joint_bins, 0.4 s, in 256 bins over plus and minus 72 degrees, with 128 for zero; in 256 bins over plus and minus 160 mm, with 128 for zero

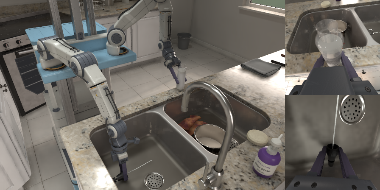R joints -12 80 67 -12 21 120, 841 -85 752, 22 -3 -98, 97 -13 22, 35. L joints 62 41 138 -65 -49 2, 601 429 970, 76 -3 -65, -3 -100 0, 45. Torso joints 791. Camera 1394 -328 1593, -70 44 -56, 53 85 0

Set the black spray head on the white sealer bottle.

126 103 147 142 137 97 80 123 126 130 113 127 129 111 128
